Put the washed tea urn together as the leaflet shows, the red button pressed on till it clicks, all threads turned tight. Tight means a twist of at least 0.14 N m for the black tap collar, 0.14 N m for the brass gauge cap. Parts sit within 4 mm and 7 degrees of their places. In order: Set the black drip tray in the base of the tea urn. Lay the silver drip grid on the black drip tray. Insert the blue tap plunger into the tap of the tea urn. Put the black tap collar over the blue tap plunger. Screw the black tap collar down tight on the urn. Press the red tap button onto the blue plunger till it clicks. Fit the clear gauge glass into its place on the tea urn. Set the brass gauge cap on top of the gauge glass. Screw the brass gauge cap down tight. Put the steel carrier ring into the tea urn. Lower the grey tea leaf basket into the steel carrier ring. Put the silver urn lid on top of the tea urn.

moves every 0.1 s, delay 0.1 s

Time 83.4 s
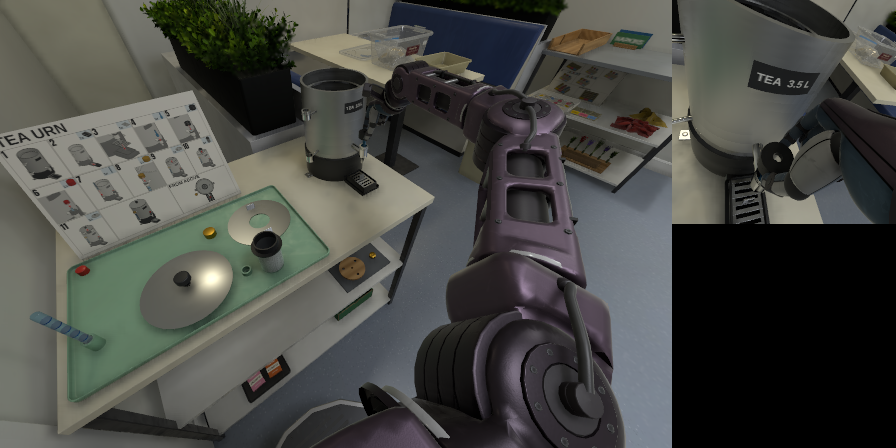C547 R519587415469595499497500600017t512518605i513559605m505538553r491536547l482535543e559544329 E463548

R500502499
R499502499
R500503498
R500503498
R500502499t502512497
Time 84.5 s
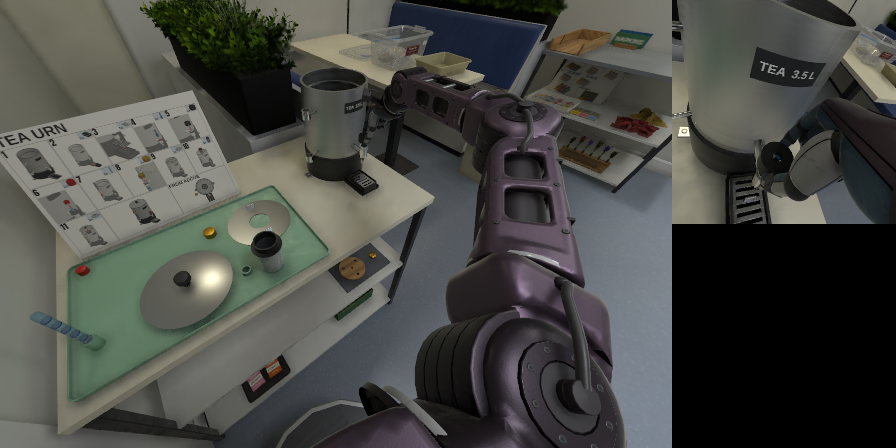C548 R519589415469595499497500600018t513518604i513558605m505538553r491536547l482535543e558545329 E463548

R501501499
R500501499
R500502498
R499502498
R500502499
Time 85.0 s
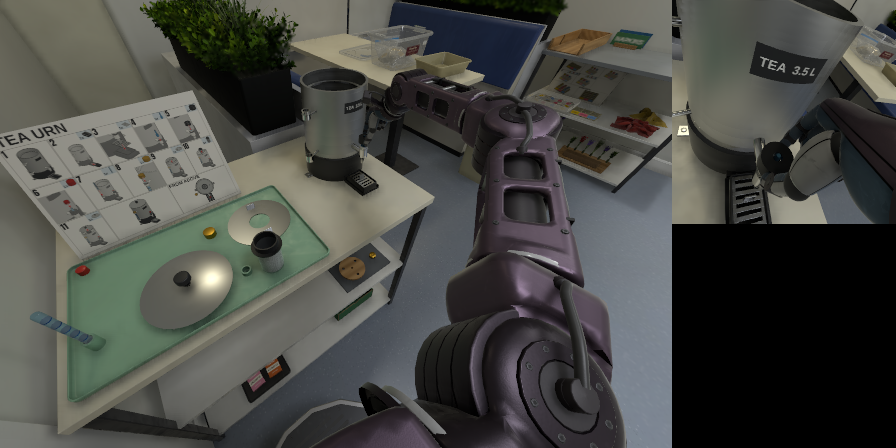C548 R520591415469595499497500600018t513518604i513558605m505538553r491536547l482535543e559545329 E463548

R499503499
R499503498
R499504498
R500503498e499498501
R500503499
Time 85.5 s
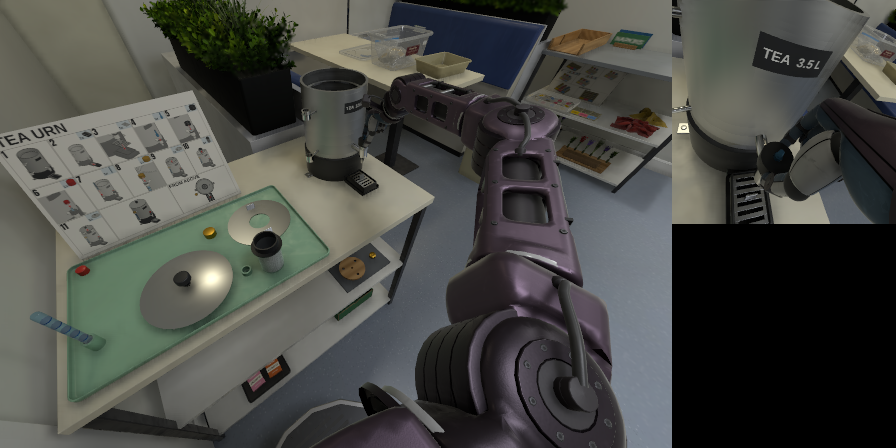C548 R519593415469595499497500600018t513518604i513558605m505538553r491536547l482535543e558545329 E463548

R499502499
R499502499
R500502499
R500502498
R500502498
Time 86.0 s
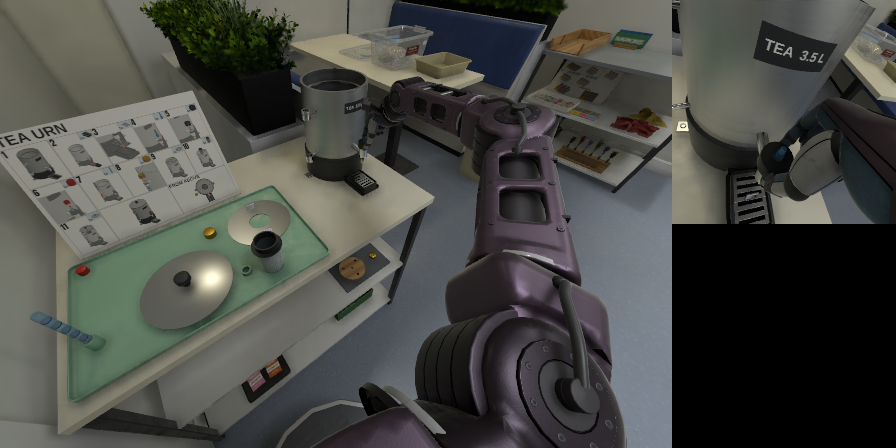C548 R520594415469595499497500600018t513518604i513558605m505538553r491536547l482535543e558546329 E463548

hold
hold
R499500498500506500500
R500500498500512500500
R500500497500517500500
R500500497500519500500
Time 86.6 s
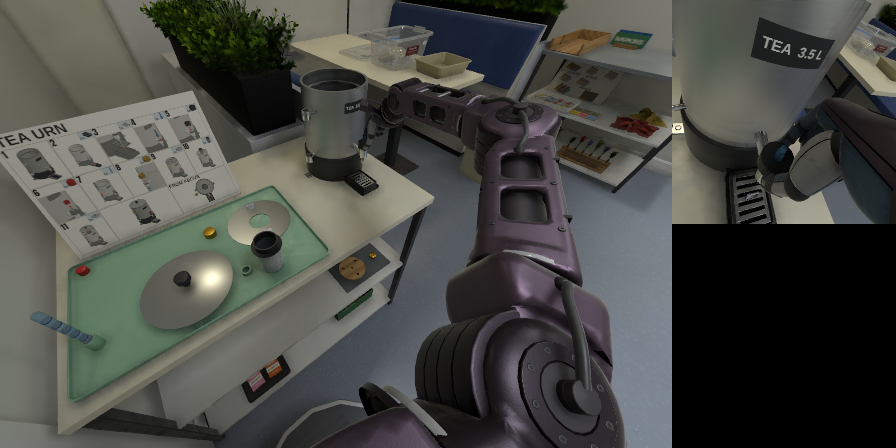C547 R520594415469595503507500600017t513518604i513558605m505538553r491536547l482535543e559544329 E463548

R499500497500520500500e499500501
R499500497500520500500
R499500497500520500500
R499500498500520499500
R499500498500513499500
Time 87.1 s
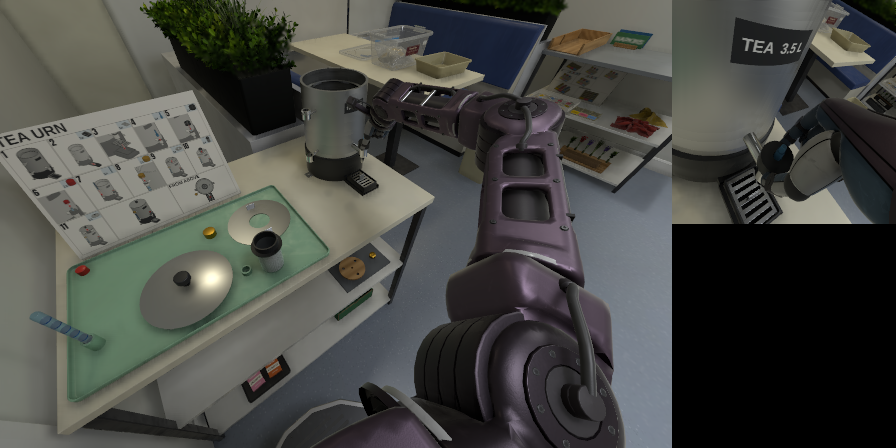C547 R520594415471595513540499592017t513518604i513559605m505538553r491536547l482535543e557543329 E463548

hold
hold
hold
Rt500506499i500493498
Rt499500500i500499500
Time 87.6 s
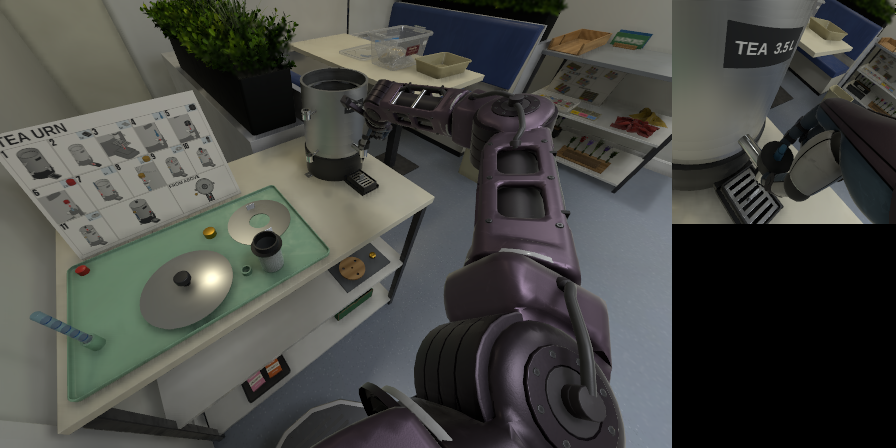C547 R520594415473595515547499588018t513518604i513559605m505538553r491536547l482535543e556543330 E463548

Rt500498500i500502500
Rt500496500i500504500
Rt500490500i500511500m500499502r500500501l500500501
Rt500479500i500522500m500499506r500497503l501498502
Rt501480500i501525498m500498506r500498505l500498504
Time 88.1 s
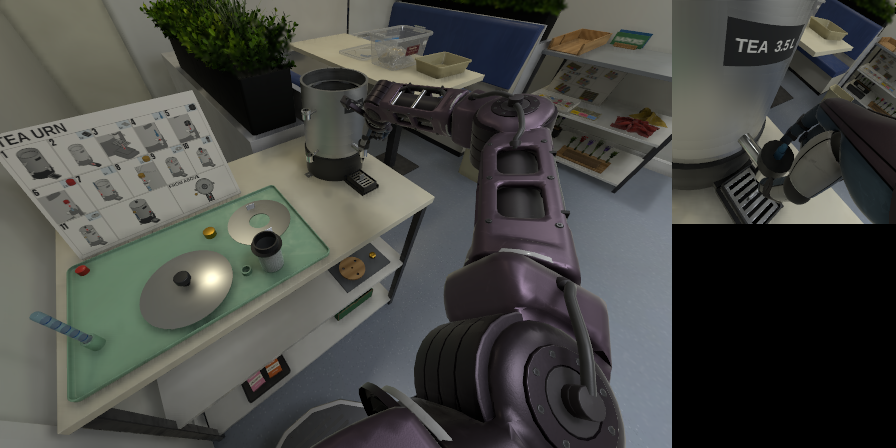C548 R520595415473595515547499588036t512506605i512573606m505537555r492535548l482534544e556543330 E463548

Rt501486499m500500506r500499503l500499503
Rt500491498i500507498m500500504r500500502
Rr500500502l500500503
Rl500500502
Rt500499500m500500501r500500502
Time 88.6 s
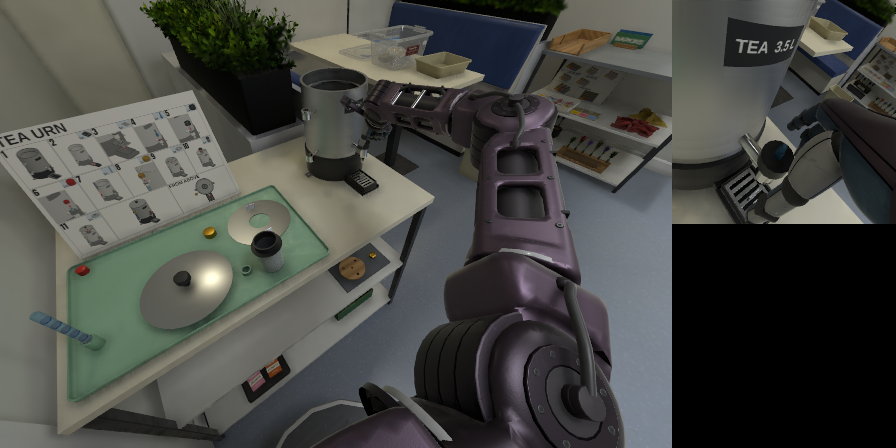C547 R520594415473595515547499588061t513489603i513589604m505536562r492534553l482533548e556543330 E463548

Rr500500502l501500501
R499495497
R498491495
R496493488496496498500r500500501l500500501
R494498482490492495500
R497500482487490493500
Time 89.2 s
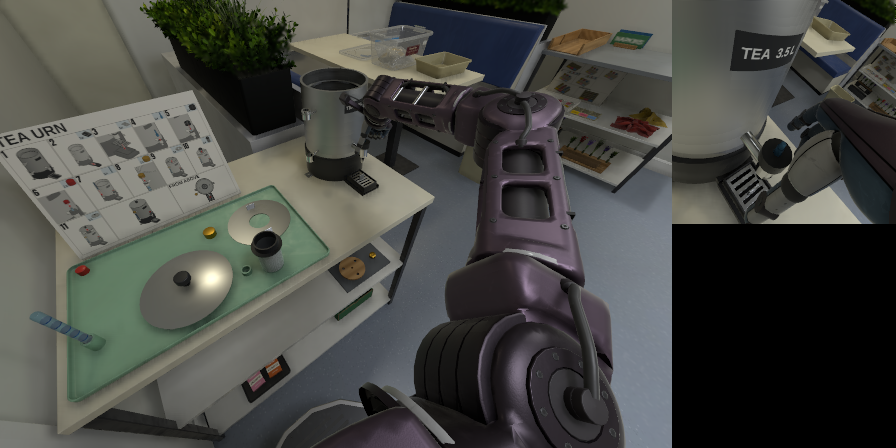C547 R519593412474596511544501590061t513489603i513589604m505536562r492534555l482533550e557542329 E463548

R501499487487489493500
R505500490488489493500
R506500490488489492500
R501499488488490492500
R496497487488490492500
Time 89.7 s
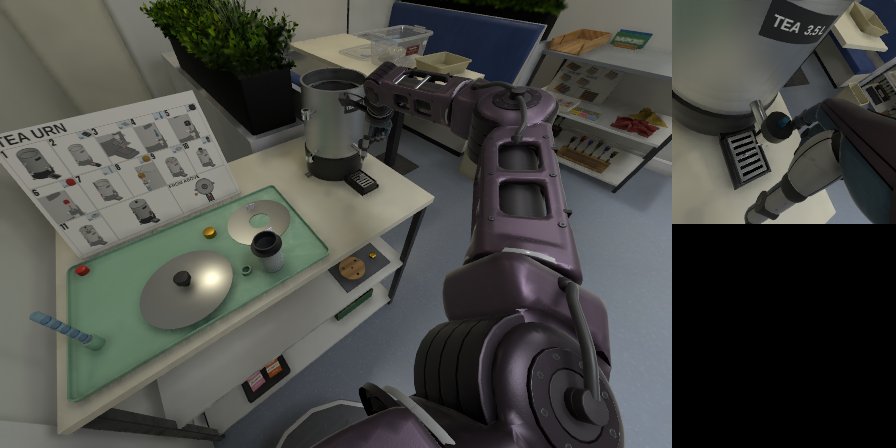C548 R520593404489598484527518594062t513489603i512591603m505536562r492534555l482533550e554540330 E463548

R492497487492490494500i501497501
R490498488496490497500
R487499491499489499500i504493503
R485499497500489500500i505494503
R484500505501488501500i505497502
